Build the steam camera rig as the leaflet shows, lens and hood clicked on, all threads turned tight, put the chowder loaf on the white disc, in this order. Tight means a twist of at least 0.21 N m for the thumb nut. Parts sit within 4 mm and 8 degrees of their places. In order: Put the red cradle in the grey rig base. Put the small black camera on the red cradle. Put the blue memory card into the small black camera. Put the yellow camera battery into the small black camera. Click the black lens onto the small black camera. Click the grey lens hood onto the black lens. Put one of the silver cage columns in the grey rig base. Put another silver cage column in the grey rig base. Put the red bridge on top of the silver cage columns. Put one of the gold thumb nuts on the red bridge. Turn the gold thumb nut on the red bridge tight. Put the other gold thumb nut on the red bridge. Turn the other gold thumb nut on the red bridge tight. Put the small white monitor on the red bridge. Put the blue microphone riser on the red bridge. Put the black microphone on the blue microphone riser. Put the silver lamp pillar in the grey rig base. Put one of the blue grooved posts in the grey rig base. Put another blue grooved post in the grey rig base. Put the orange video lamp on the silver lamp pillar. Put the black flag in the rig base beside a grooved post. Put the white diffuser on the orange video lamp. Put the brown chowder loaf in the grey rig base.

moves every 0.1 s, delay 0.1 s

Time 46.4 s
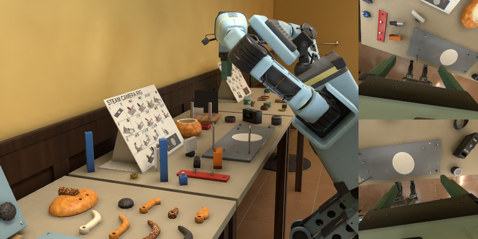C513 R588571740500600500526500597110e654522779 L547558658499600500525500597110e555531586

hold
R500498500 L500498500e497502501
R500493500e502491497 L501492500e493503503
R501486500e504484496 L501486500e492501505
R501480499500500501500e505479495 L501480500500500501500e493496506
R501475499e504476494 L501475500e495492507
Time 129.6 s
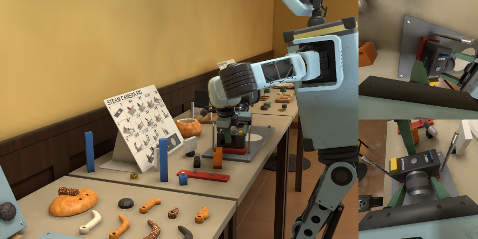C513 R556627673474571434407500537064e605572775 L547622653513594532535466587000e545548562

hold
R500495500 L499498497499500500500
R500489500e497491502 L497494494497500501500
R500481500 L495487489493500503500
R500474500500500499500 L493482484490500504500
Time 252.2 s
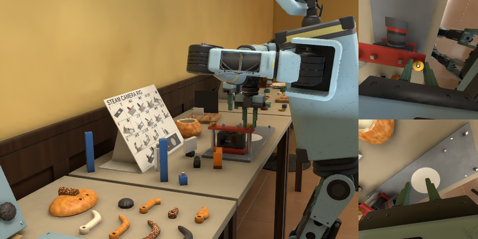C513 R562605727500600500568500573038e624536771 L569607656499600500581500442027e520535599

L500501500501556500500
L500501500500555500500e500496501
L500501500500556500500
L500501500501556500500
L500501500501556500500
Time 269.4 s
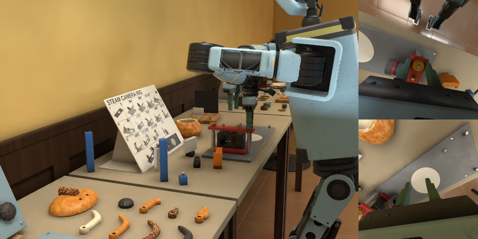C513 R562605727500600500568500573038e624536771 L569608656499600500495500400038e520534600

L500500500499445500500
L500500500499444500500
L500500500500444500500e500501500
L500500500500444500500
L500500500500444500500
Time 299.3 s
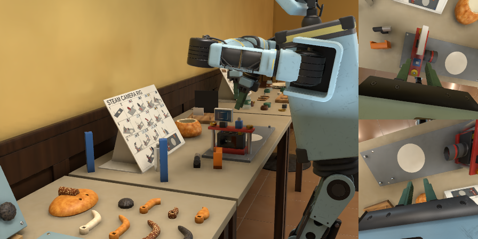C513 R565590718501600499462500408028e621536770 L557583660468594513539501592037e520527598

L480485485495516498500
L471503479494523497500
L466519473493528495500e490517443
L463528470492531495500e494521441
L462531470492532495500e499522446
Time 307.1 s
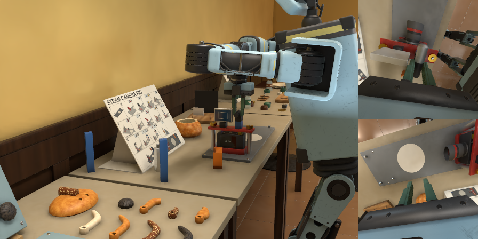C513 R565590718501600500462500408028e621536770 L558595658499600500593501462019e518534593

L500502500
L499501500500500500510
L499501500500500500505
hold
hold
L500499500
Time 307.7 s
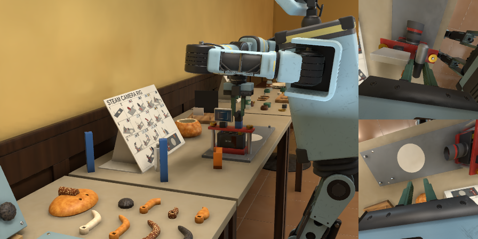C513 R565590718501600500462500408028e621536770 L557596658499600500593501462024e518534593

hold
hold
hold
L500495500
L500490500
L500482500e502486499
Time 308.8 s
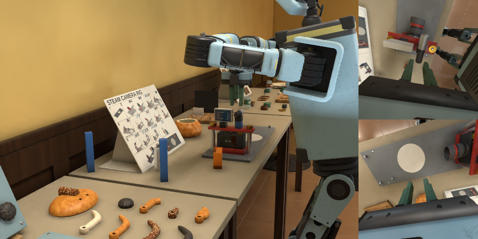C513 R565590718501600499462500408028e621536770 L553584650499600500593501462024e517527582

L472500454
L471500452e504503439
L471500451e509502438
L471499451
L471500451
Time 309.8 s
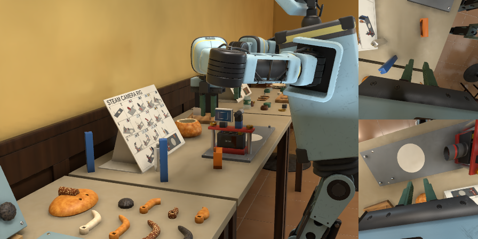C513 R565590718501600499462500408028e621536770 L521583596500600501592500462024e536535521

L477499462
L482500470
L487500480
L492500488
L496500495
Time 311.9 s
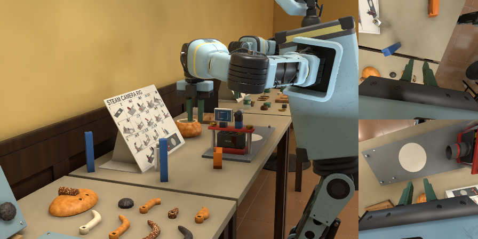C513 R566590722501600500462500408028e622536775 L513583585500600500593500462024e545537517

B503476500
B504473500
B505471500
B505468500
B505466500
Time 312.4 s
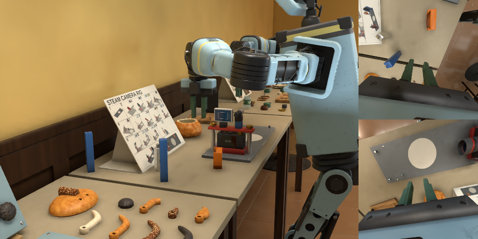C513 R569590734501600500462500408028e625536786 L517583598500600500593500462024e548537528

B505465500
B506464499
B506462499
B506462500
B505463500
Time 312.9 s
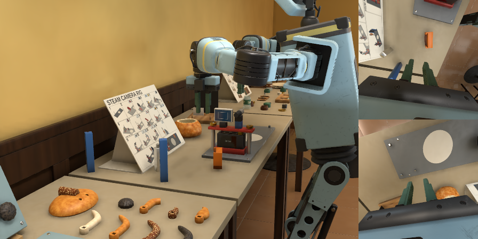C513 R574590755501600500462500408028e631536810 L522583619500600500592500462024e554537552

B505463500
B506464500
B506466500
B505468500
B504470500
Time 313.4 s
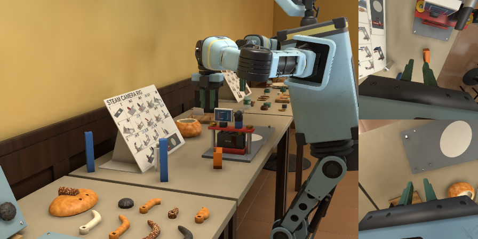C513 R579590773501600499462500408028e635536825 L526583637500600500592500462024e558537567

B504473500
B504477500
B503480500
B502483500
B502487500
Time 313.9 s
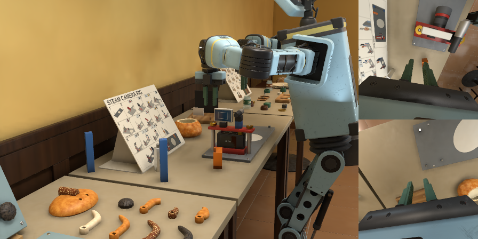C513 R582590787501600499462500408028e639536839 L530583651500600500592500462024e561537581

B502491500
hold
hold
hold
hold
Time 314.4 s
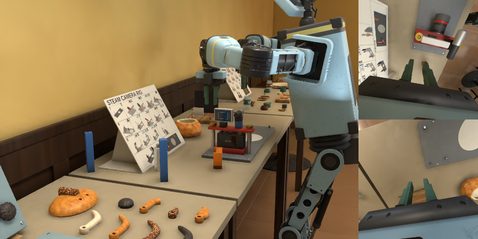C513 R583590791501600499462500408028e639536843 L530583655500600500592500462024e562537585

hold
hold
hold
hold
R502500504 L496501497500496500521
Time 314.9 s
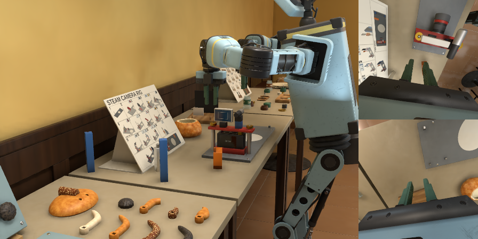C513 R583590791501600500462500408028e639536843 L531583655500600500592500462024e562537585

R504500511 L492503494500491500500
R507500521 L485506490500483500500
R510500531 L478508486500475500500
R514500541 L473509482500470500500
R517500549 L471510480500468500500
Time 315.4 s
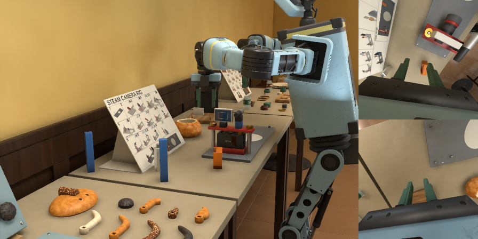C513 R587590802501600499462500408028e652537846 L523586649500600500600500492045e563538584

R518500552501500500500 L470510480500467500500
R517500552 L469511480499466500500
R515500544 L470511480499467500500
R512500535 L470511479500467500500
R508500524 L469510479500467501500e496499504
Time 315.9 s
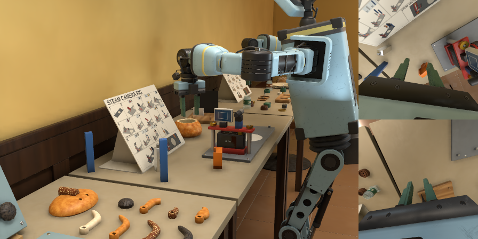C513 R595590826500600499462500408028e669539847 L508591639501600500588499547045e562539585

R505500514 L470510479499467501500e494498506
R502500506 L469510480499466500500
R500501502 L470512480500466500500
R499500500500500501500 L470511480500467501500
R500500500 L470510479499468501500
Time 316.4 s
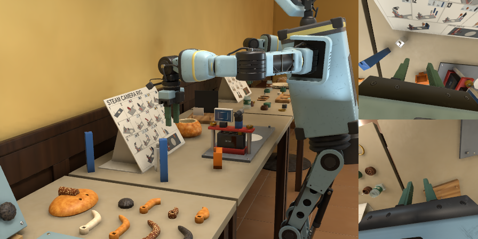C513 R597590834500600500462500408028e673539847 L490598626501600500536499593045e557540590

L473512481499470500500
L477513485500474500500
L485513491500484501500
L494511496500494501500
L499506499
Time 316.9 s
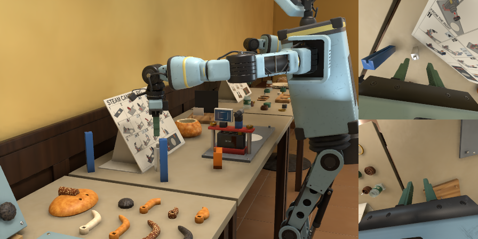C513 R597590834500600500462500408028e673539847 L478604618501600500492500600045e552543596

L500502500
hold
hold
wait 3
L500499499
hold
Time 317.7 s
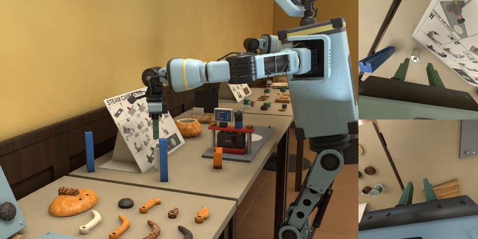C513 R598590834500600500462500408028e673539847 L478605618500600500492500600045e552543596

hold
hold
L500502500500496500500e500497500
L501504499500490500500
L502507498500483500500
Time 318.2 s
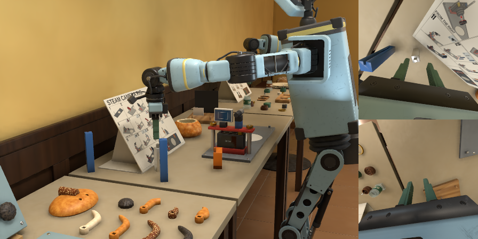C513 R598590834500600500462500408028e673539847 L478606618500600500485500599045e552543596

L502509496499477500500
L502512496499476500500
L502515497500479500500
L502518498500487500500
L501521499
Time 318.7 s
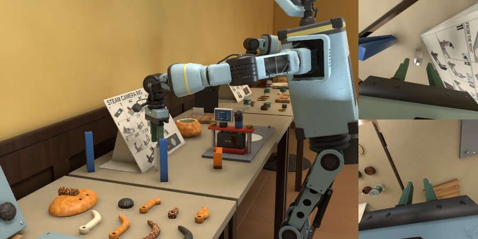C513 R598590834500600500462500408028e673539847 L480613616500600500450501587045e552545595

L500522500
L500522500
L500518500
L500513500500500501460
L500507500500500501460
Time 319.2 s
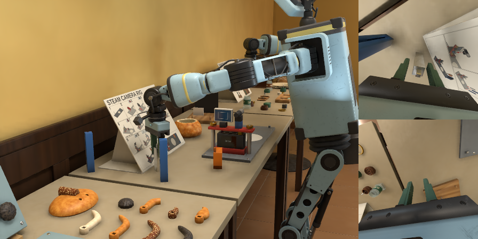C513 R598590834500600500462500408028e673539847 L479624616500600499450500587043e552549597

L501502500500500500460
L500500500500500500472
hold
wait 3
L500494500
L500488500e500492498
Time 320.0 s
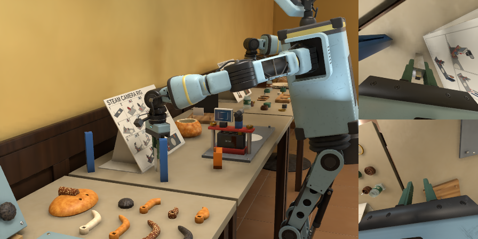C513 R598590834500600500462500408028e673539847 L480624616500600499450500587023e552549597

L500479500
L501473501
L506475509500504500500
L512484518500510499500
L520492530500516499500
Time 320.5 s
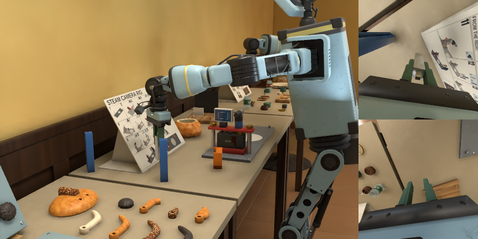C513 R598590834500600500462500408028e673539847 L481613619499600499454500589023e553545594

L527497540501520500500
L532498546501523500500
L534499548500525499500e499497501
L534500549500526499500e495496506
L534499550501526499500
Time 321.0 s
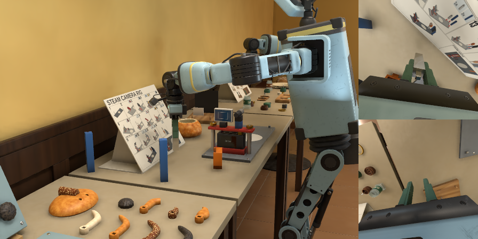C513 R598590834500600500462500408028e673539847 L497611642500600499494501600023e555544592

L534499550501525499500
L534500549500525500500
L534499549500525500500
L534499549501525499500e484499524
L533499550501525499500e482498528
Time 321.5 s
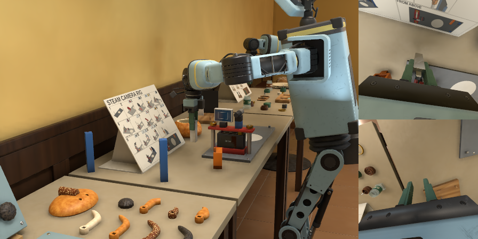C513 R598590834500600500462500408028e673539847 L515611669500600499541501591023e549544600

L533499549500526500500e482500532
L534500548500526500500e482502536
L533498549501525500500e483501540
Re499497500 L534500549501525499500e484502544
L533498549501525500500e487501547
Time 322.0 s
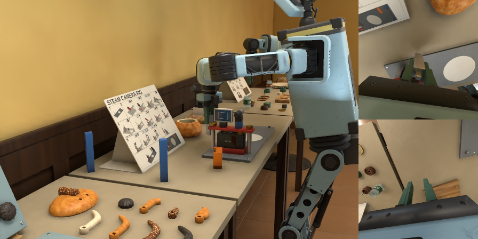C513 R598590834500600500462500408028e673539847 L535611699500600500582500557023e537544623

L534499549500525500500e490502550
L534499549500525500500e493502553
L533499549501525500500e496502554
L533500549501526500500e500502555
L533499549501526500500e505501555
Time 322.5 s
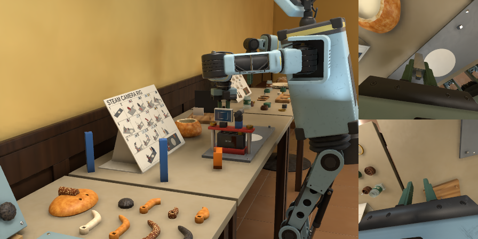C513 R598590834500600500462500408028e673538847 L551611724500600500598500517023e534545646

L534498549501525500500e509501555
L533499547501524500500e512502553
L530501543500523500500e515503549
L525501537501519500500e515502540
L519504528501514500500
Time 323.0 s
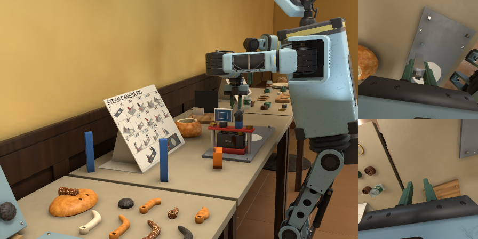C513 R598590834500600500462500408028e673538847 L569610751500600500595500469023e541546680

L510508515501508500500
L504509506
L501506501
L500502500500500500500
hold
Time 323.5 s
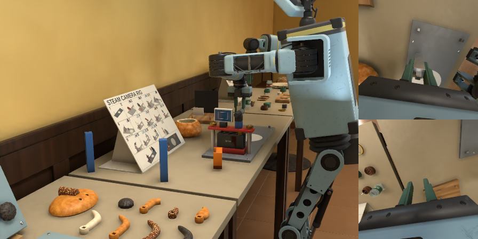C513 R598590834500600500462500408028e673538847 L572614756500600501593500462023e543548685

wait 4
L498503500499499500500
L497506500
L497508500499499501500
L498508500
L499507500
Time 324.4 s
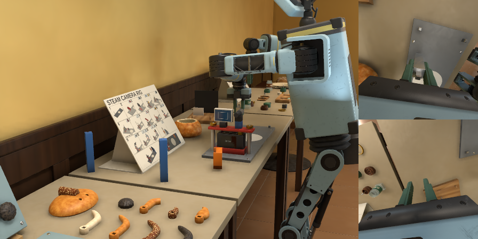C513 R598590834500600500462500408028e673538847 L571616756500600499593500463023e543550685

L499506500
L500506500
L500507499
L500508498
L500506498
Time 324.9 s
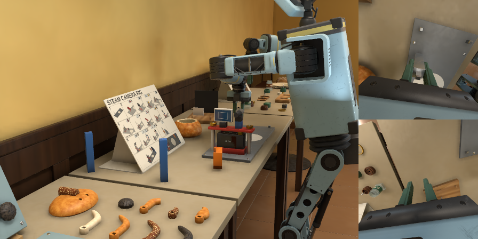C513 R598590834500600500462500408028e673538847 L570620756499600500593501464023e543552685

L500505498
L500504498
hold
hold
L500501499
L500500499499500500512
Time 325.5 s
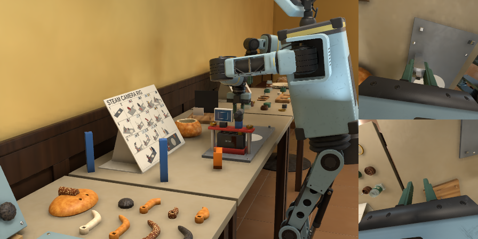C513 R598590834500600500462500408028e673538847 L570622756499600500593501464023e544553685

hold
L500500499500500500500
hold
hold
hold
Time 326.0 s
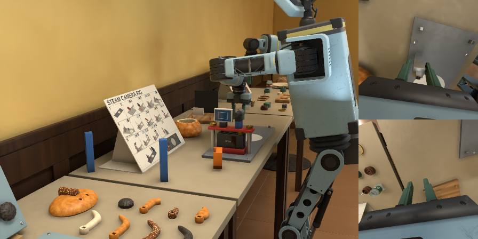C513 R598590834500600500462500408028e673538847 L570622756499600500593501464035e543553685

L500495500
L500488500
L499479500
L499472501e498482500
L500464500e498477500
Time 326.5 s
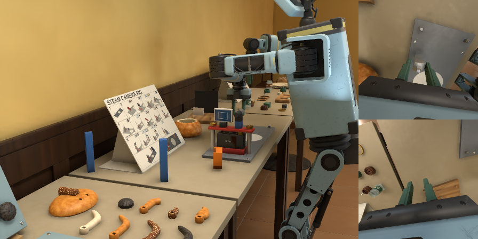C513 R598590834500600500462500408028e673538847 L570613756499600500593501464035e543548685

L500458500
L498452497500499500500
L494450491500497500513
L487459477499492500500
L479472463499486499500e486482462
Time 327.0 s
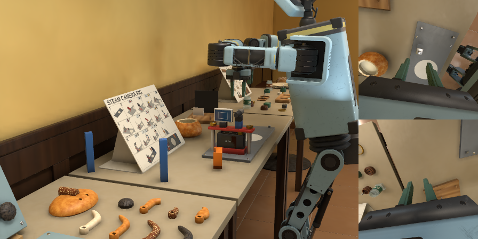C513 R598590834500600500462500408028e674538847 L569590753499600500594501467048e541537682

L474485453500483499500
L472494449500482500500
L472498447499481500500
L472499447499481500500
L472500447500481500500e500499440
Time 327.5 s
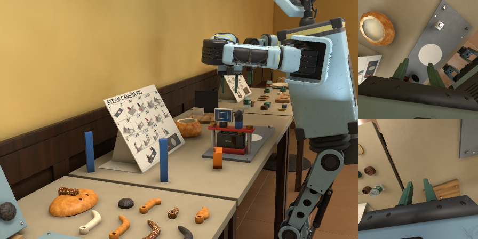C513 R598590834500600500462500408028e674538847 L553584723499600500600501503048e534533649

L471500448500481500500
L471499448499482500500
L472500448499482499500
R500500500 L472499448500481500500
L472499447499481500500e520501449
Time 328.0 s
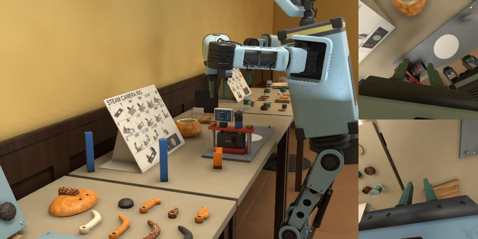C513 R598590834500600500462500408028e674538847 L538584694500600501593500538048e540534617

L472499447499481500500e522500453
L471499448500481500500e524502457
L471500448499482500500
L471498448499482500500
L472500448499481500500
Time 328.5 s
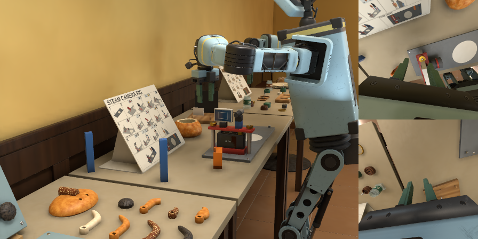C513 R598590833500600500462500408028e674538847 L523583665500600500573500568048e553536594

L472499448499481500500
L471499447500482501500
L471499447500482501500
L472499448499481500500
L471499448499481500500
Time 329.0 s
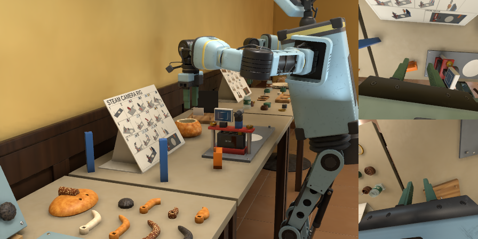C513 R598590833500600500462500408028e673538847 L508583635500600500545500589048e564538584

L471499448499481500500e509498493
L471499448499481500500
L471499448500482501500
L471501448500482501500
L472503451499482501500
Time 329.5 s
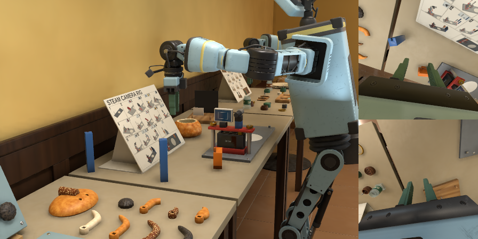C513 R598590833500600500462500408028e673538847 L493582606501600501511499599048e565538582

L475508457499484500500
L482517469499489500500
L489524483499494501500
L495522493
L499515499
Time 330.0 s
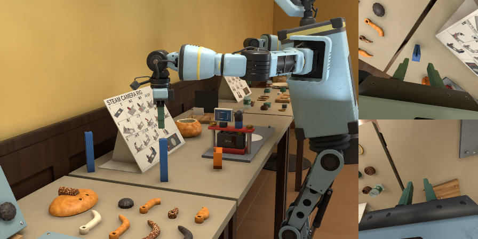C513 R598590833500600500462500408028e673538847 L485591591501600500492500600048e561540586

L500507501
hold
hold
hold
L500500500500499500500
hold
